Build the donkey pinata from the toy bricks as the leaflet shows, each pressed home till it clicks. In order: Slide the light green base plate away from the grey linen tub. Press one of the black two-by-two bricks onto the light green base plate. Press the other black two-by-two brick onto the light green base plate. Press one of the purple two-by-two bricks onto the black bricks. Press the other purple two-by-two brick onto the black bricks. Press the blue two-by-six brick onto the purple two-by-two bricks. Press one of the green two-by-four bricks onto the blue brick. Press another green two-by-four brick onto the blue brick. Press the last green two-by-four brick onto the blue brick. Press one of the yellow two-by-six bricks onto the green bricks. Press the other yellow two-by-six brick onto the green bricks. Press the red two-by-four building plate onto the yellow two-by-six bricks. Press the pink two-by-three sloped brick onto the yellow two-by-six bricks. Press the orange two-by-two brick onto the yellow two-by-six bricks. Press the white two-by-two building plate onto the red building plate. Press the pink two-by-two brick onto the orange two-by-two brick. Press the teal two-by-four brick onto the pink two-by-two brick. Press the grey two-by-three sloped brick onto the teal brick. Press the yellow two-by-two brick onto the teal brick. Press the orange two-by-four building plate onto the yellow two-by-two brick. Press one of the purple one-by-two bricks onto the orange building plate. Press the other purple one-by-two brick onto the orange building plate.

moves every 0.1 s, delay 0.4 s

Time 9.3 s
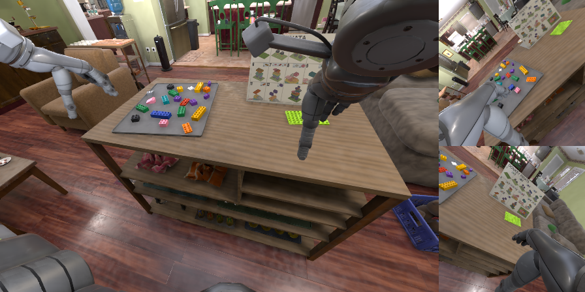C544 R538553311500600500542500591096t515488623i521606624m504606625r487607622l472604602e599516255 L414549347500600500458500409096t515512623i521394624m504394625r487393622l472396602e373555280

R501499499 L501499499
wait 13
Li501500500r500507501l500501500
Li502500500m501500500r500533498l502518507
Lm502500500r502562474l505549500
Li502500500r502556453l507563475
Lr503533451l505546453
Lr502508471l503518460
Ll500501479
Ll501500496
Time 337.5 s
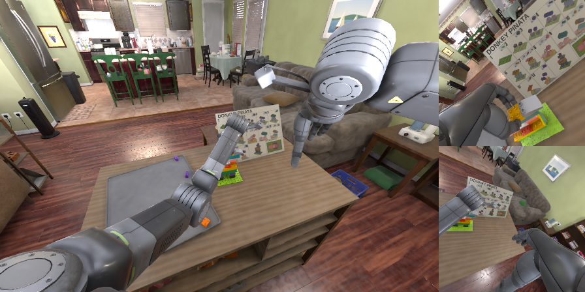C536 R546559330500600500543500591096t515488623i521606624m504606625r487607622l472604602e602524266 L511620405499600499528499404026t515475624i524434625m506434624r490457556l478458551e480601320

Lt500501500m500499500
L500497499t500502500i500498500m500498500
L500495499t500502500i500498500m500498500
L500489499t500505500i500493500m500494500r500501501l500501501
L500484499t500506500i500492500m500494500r500501502
L500481499t500504500i500494500r500502506l501502505
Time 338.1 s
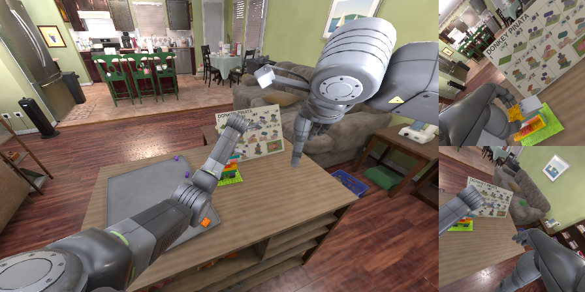C536 R546558330500600500542500591096t515488623i521606624m504606625r487607622l472604602e602523265 L511620405499600499528499404030t515477624i524433626m506432625r490457556l478458551e480601319

L499482499r500501504l501501504
L499487499r500502507l501502504
Lm500499501r500501505l501502503
hold
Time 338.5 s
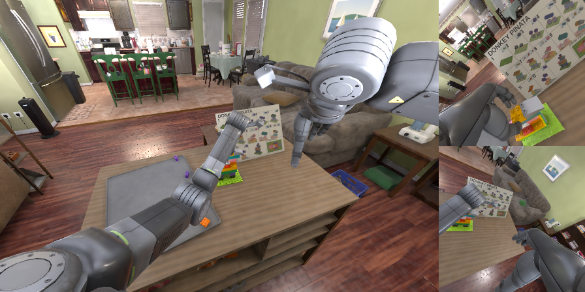C536 R546558329500600500542500591096t515488623i521606624m504606625r487607622l472604602e602523265 L511617405499600499528499404039t515481624i524427626m506427625r490458557l478459551e480600320

L500499498r500500502l500500502
hold
Li499499500m500501499
L500499499t500506501i498491501m499510495
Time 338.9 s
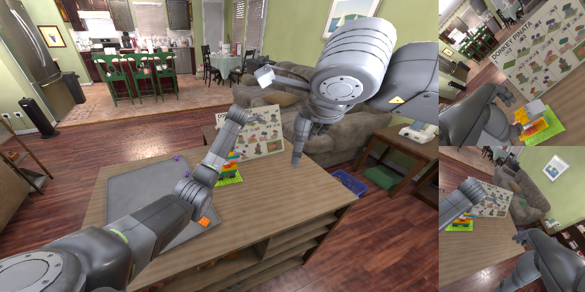C536 R546558329500600500542500591096t515488623i521606624m504606625r487607622l472604602e602523265 L511612405499600499527499404043t515483624i524424626m506425625r490460564l479461556e480598321

Lt500517501i495480501m499523480
Lt501525500i495475499m500530461l500500501
Lt501523498i494479497m501521456
Li495489497m501510473
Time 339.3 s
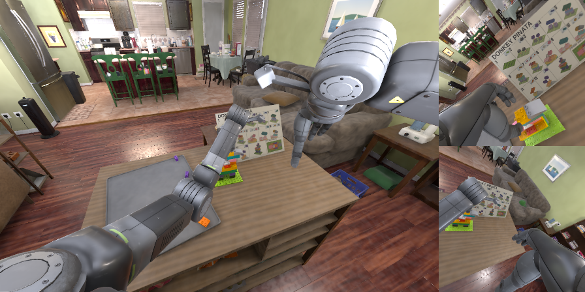C536 R546558329500600500543500591096t515488623i521606624m504606625r487607622l472604602e602523265 L511612405499600499528499404044t515483624i523424626m506425625r490460566l479462558e480598321

Lt500506498m501501488
Lm500500496
hold
L499495497t500491501i500505501m500500498
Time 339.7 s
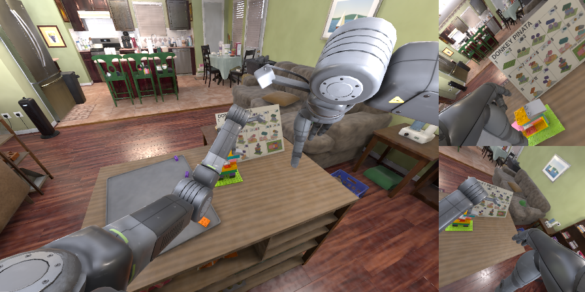C536 R546558329500600500542500591096t515488623i521606624m504606625r487607622l472604602e602523265 L511612405499600499528499404067t515508624i517396625m506456582r490460566l478462559e480598321

L497489494500501500500t500485502i500511502
L493491484500505500500t500485499i500511501
L486502471500510500500t500487493i500512497e479528488
L480516459500514500500t500488486i500512491e460540484
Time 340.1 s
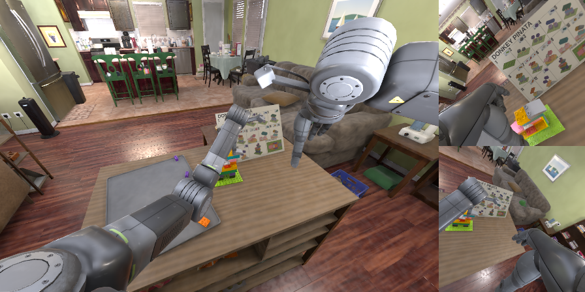C536 R546558329500600500542500591096t515488623i521606624m504606625r487607622l472604602e602523265 L511612405499600499528499404072t515512623i515395624m506456575r490460566l478462559e480598321

L477525454500517500500t501489484i501513484e445541482
L477531453500518500500t500496491i501511485e445540476
L477533453499519500500t500495494i500503492e451537469
L478533453499519500500i500503497
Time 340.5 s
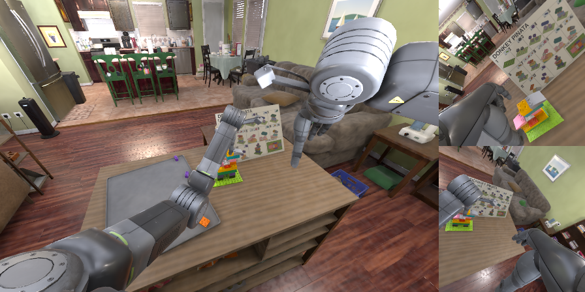C536 R546559329500600500542500591096t515488623i521606624m504606625r487607622l472604602e602524265 L508611398499600499519500402045t516493621i515410624m506456575r490460566l478462559e477603319

L478533453500519500500t500496499i500502500m500500499l501499500
L479533453500519500500t500500499i500501499m500501500
L478533453499519500500t500500499i500501500m500501500
L478533454499518499500m500500501
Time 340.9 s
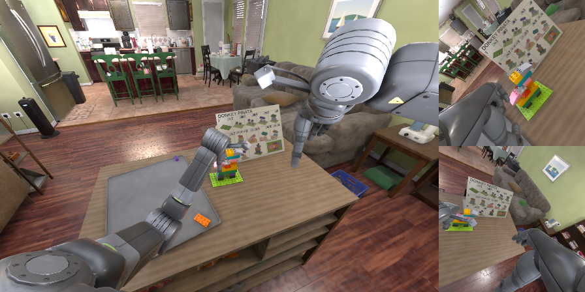C536 R546559330500600500542500591096t515488623i521606624m504606625r487607622l472604602e602524265 L499623380499600500495500400030t516484608i516422608m506456575r490460566l478462559e458619310

L478534454499518499500
L479535457500517500500m500499500
L482535461500515500500
L486532470500511500500
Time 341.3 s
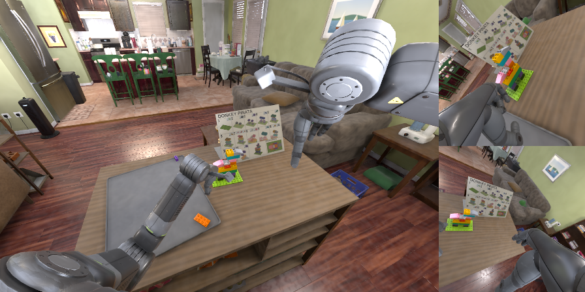C536 R546559330500600500542500591096t515488623i521606624m504606625r487607622l472604602e602524266 L491636362499600500470500405027t516482606i516424608m506457574r490460566l479461559e440629293

L492526482
L497518492
L500509497
hold
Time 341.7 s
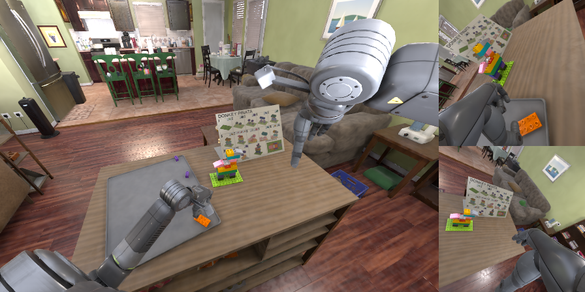C536 R546559330500600500542500591096t515488623i521606624m504606625r487607622l472604602e603524266 L483650346500600500450500413027t516482606i516424608m506456574r490460566l479461559e423631274

hold
hold
hold
hold
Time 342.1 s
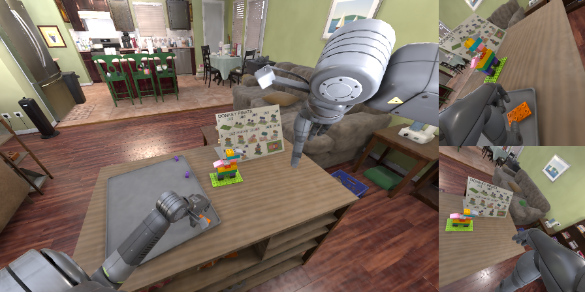C536 R546559330500600500543500591096t515488623i521606624m504606625r487607622l472604602e603524266 L482657343500600500448500415027t516482606i516424608m506456574r490460566l479461559e419631267

L501499500
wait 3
L500502500
L499505501500501500500
L499509501
L500512500
L501515499
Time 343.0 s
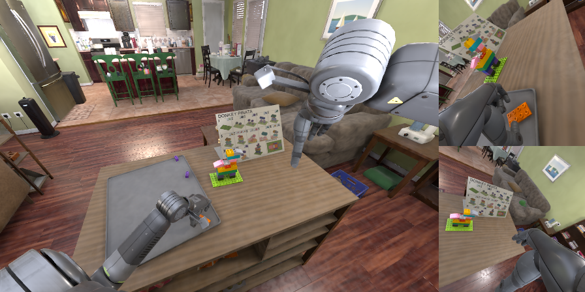C536 R546559330500600500542500591096t515488623i521606624m504606625r487607622l472604602e602524266 L482657343500600500448500415027t516482606i516424608m506456574r490460566l479461559e419631267

L501514499
L500509499
hold
hold
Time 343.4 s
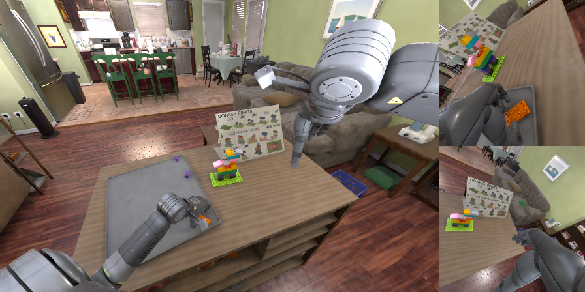C536 R546559330500600500542500591096t515488623i521606624m504606625r487607622l472604602e603524266 L482661344500600500447500415027t516482606i516424608m506456574r490460566l479461559e419631266

hold
Lt500498500i500503499
Lt501496500i501505499
Li501505500
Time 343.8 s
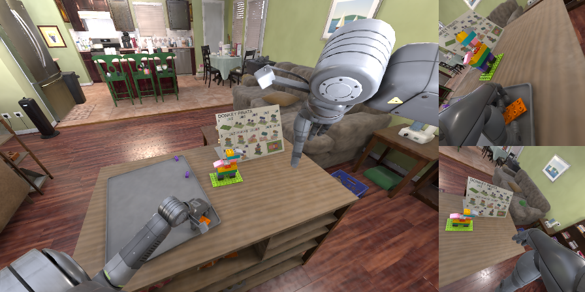C536 R546559330500600500542500591096t515488623i521606624m504606625r487607622l472604602e602524266 L481664344500600500447500415027t516482606i516424608m506456574r490460566l479461559e419631265

Lt501497500i501505500
Lt500498500i500504500
Lt500498500i500505500
Lt500497500i500505500
Lt500496500i500505500
Lt500501500i500501500
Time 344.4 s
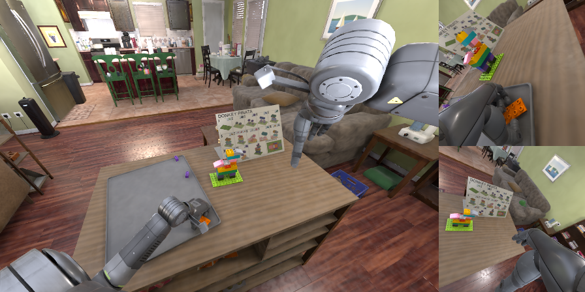C536 R546559330500600500542500591096t515488623i521606624m504606625r487607622l472604602e603524266 L481664344500600500447500415020t517478606i517431607m506456574r490460566l479461559e419631265

Lt500497499i501503498m500500499r500500499l500500499
Lt500494498i501506497m500500497r500500497l500500497
Lt500492498i501507497
L501498500m500500497r500500497
L501492500t501492497i502510496m500500497r500500497l501500498
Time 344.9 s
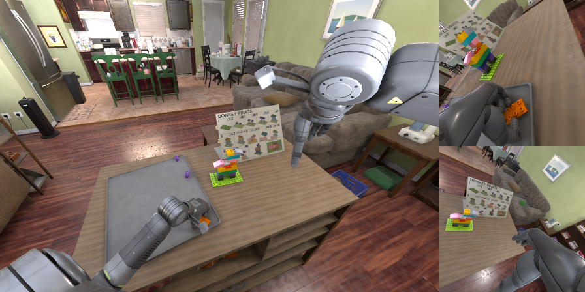C536 R546559330500600500542500591096t515488623i521606624m504606625r487607622l472604602e603524266 L481664344500600500447500415016t517476607i517434608m506456574r490460566l479461559e419631265

L501482501m500500497l501499498
L503468505500502500500m500500497r500500497l500499498
L507458511500504500500i501509496m500500497r500500497l500500498
L511453520500509500500
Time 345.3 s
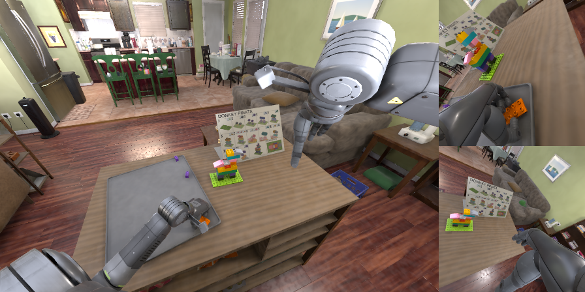C536 R546559330500600500542500591096t515488623i521606624m504606625r487607622l472604602e603524266 L481664344500600500447500415016t517475607i517433608m506456571r490460563l479461557e419631265

L515453528500513500500m500500497r500499498l500499498
L518455535500516500500
L520458538500516500500m500500497r499499498l500499498
L521461540500516500500
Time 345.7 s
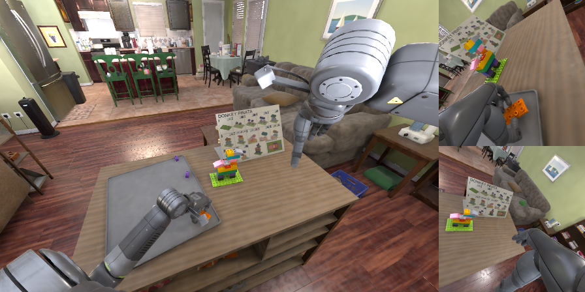C536 R546559330500600500542500591096t515488623i521606624m504606625r487607622l472604602e603524266 L483654346500600500445500417016t518475607i518434608m506456568r490460560l479460554e419630271

L521462540500516500500
L521462540500516500500m500499499r500498499l500499499e529473548
L521462540500516500500
L523464542501516499500
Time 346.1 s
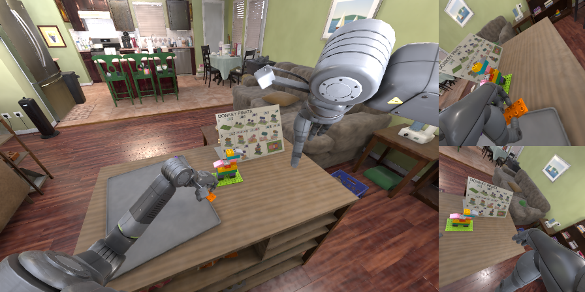C536 R546559330500600500543500591096t515488623i521606624m504606625r487607622l472604602e603524266 L489637358500600500430500429016t518475607i517434608m506456565r490459557l479459552e423624293

L523468543501516499500
L524474546501515500500
L524481547501515500500
L524493546501513500500
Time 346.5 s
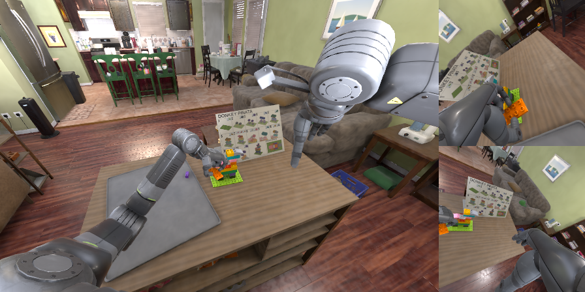C536 R546559330500600500543500591096t515488623i521606624m504606625r487607622l472604602e602524265 L497623375499600499416499446016t518475607i517434608m506455563r490458556l478458551e434613313

L521504540501510499500
L515513527501506500500
L507516513
L502513504
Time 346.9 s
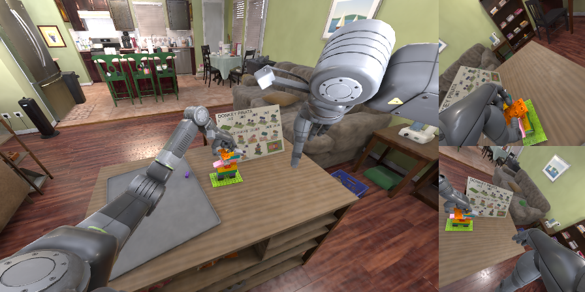C536 R546559330500600500543500591096t515488623i521606624m504606625r487607622l472604602e602524265 L506612393499600500406499465016t518475607i517434608m506455563r490457556l478458551e447597327

hold
hold
L501499498
L501499498
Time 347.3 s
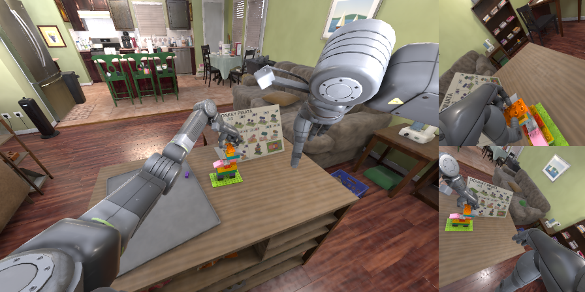C536 R546559329500600500543500591096t515488623i521606624m504606625r487607622l472604602e602524265 L512616405500600500403500475016t518475607i517434608m506455563r490457556l478458551e458585333

L501500498500501500500t499492496i502509497
L501501498500502500500
L501502499500503500500
L501503499
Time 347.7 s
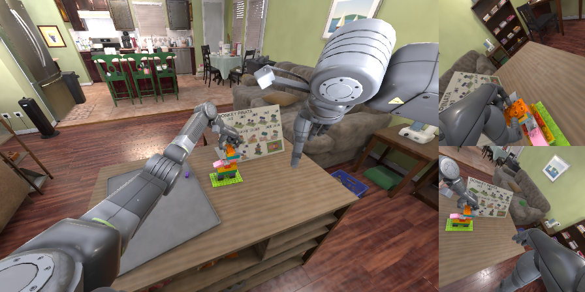C536 R546559329500600500542500591096t515488623i521606624m504606625r487607622l472604602e602524265 L512618405500600500403500474016t518475607i517434608m506455563r490457556l478458551e459585333

L501503499
L500502498
L500501498
hold
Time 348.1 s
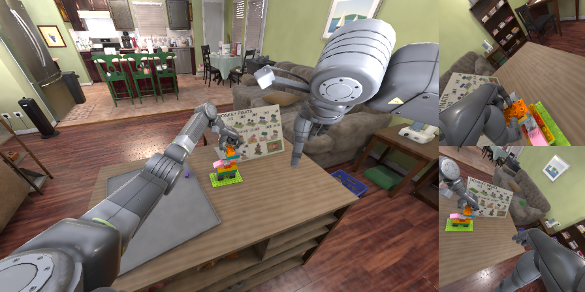C536 R546559329500600500543500591096t515488623i521606624m504606625r487607622l472604602e602524265 L512619405500600500403500477016t517475607i518433609m506455563r490457556l478458551e459585333

hold
L500502498t500490495i501512494l500500501
L500505498t501483492i503519490m500500501r500500501l501501501
L500507498t503476488i505525485
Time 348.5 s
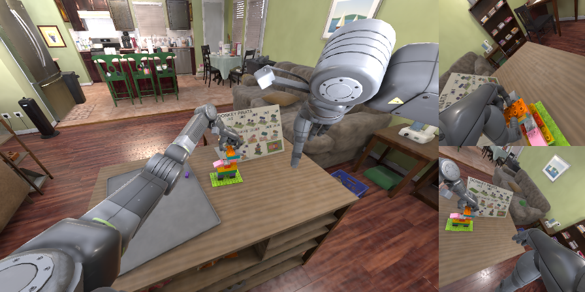C536 R546559329500600500542500591096t515488623i521606624m504606625r487607622l472604602e602524265 L512620405500600500403500477016t517475607i518433609m506455563r490457556l478458551e459585333

L500508499i505525484
L500509498t502475487i504526484r500499499
L500509499m500500499l500499499
L500508499499500503500
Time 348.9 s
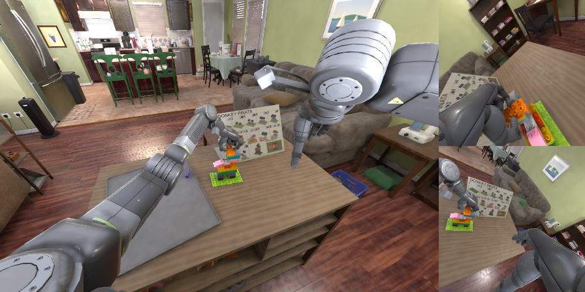C536 R546559330500600500542500591096t515488623i521606624m504606625r487607622l472604602e602524265 L512620406500600501403500477016t517475607i519433609m506455563r490458556l478458551e459585333

L501508499498500506500
L501508499498500508500
L500508499498500508500
L500508498498500506500
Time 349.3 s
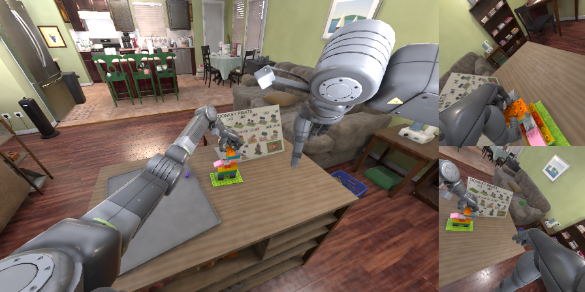C536 R546559330500600500542500591096t515488623i521606624m504606625r487607622l472604602e602524266 L512621406500600501403501477016t517475607i518433608m506455563r490457556l478458551e460585333

L499509498t503474485i505525486
L498509498500500499500
L498509498500500496500
L497509498501500495500
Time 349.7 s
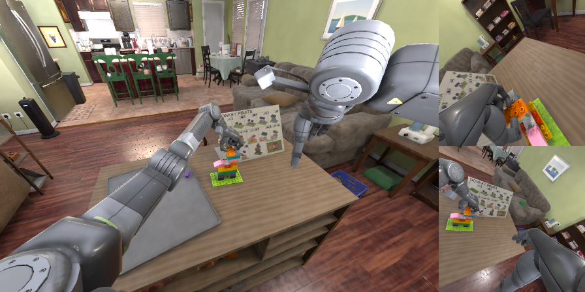C536 R546559330500600500543500591096t515488623i521606624m504606625r487607622l472604602e602524266 L513621406493600499403493477016t517475608i518434607m506455563r490457556l478458551e463582334

L498508498500500495500
L498506498500499496500
L498504499
L498502499
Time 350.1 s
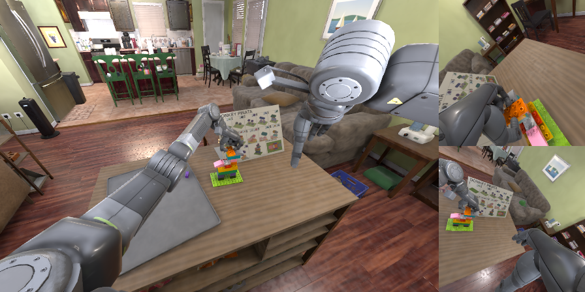C536 R546559330500600500542500591096t515488623i521606624m504606625r487607622l472604602e602524266 L513621406496600500403496478016t517475608i517433608m506455563r490457556l478458551e462583334

L499501499
L499500498
hold
hold
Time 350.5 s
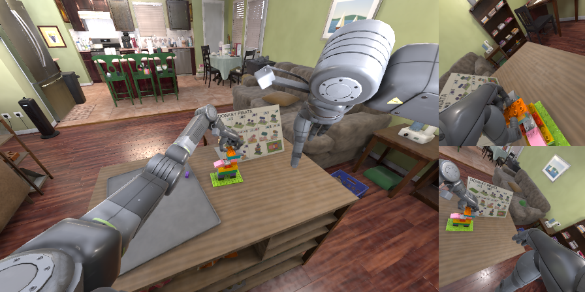C536 R546559330500600500542500591096t515488623i521606624m504606625r487607622l472604602e602524266 L512621406501600500403501477016t517475607i517433608m506455563r490457556l478458551e460585333

hold
hold
Lt501486494i503515494
L499499499t499500500i500501500
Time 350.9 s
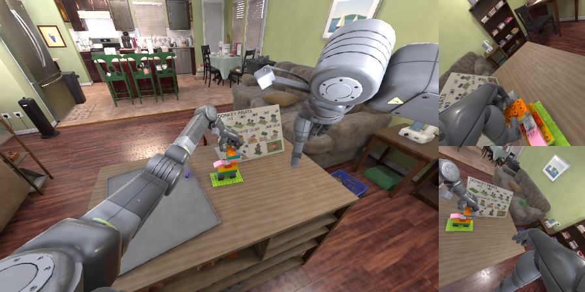C536 R546559330500600500543500591096t515488623i521606624m504606625r487607622l472604602e602524265 L512621405500600500403500477016t517474607i517433609m506455563r490457556l478458551e460585333

Lt500501500i500499500
Lt499502500i499498500
L500497498t500503500i500497500
L500495498t500504500i500496500
L500489498t498507499i499491499m500501504r500502504l500502503
L500484498t499505499i499493499m500501506r500501503
L501481499i499496499r500502507l501502506
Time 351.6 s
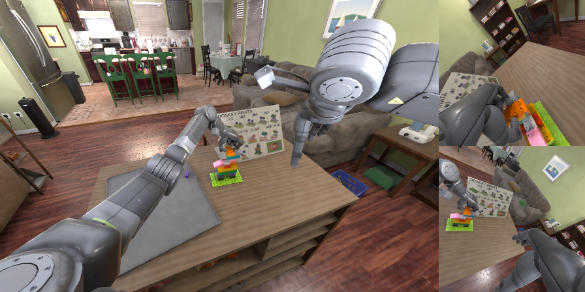C536 R546559330500600500542500591096t515488623i521606624m504606625r487607622l472604602e602524265 L512621405500600500403500477017t517475607i517432609m506455563r490457556l478458551e459586333

L501482499m500500506r500500504l500500504
L501487498m500500506r500500504l500501502
Lr500500502l500500502
hold
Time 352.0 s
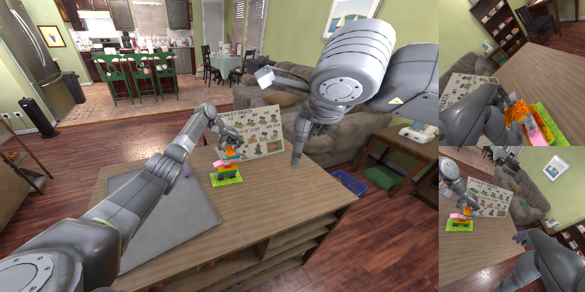C536 R546559329500600500543500591096t515488623i521606624m504606625r487607622l472604602e602524265 L512618405500600500403500477027t516482607i516424608m506456566r490458558l478459553e459585333

Lr500500502
Lr500500502l500500502
hold
Lr500501501
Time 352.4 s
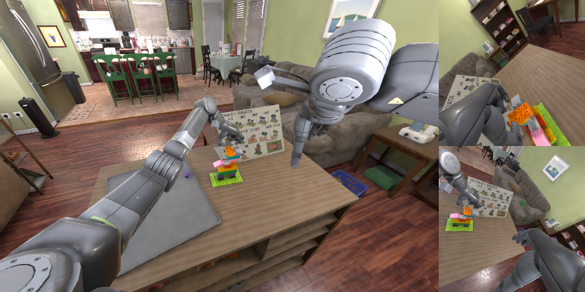C536 R546559329500600500542500591096t515488623i521606624m504606625r487607622l472604602e602524265 L512613405500600500403500477028t516483607i516424608m506456573r490459564l478460557e459583334

hold
L500499498l501501500
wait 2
Lt501500501i500499502m500500501
Lt502504508i500493510m499500512
Lt504513515i502482516m498491532
Lt500523515i505475513m499462547
Lt498525509i506482507m501440539
Lt499517502i506492502m502453519
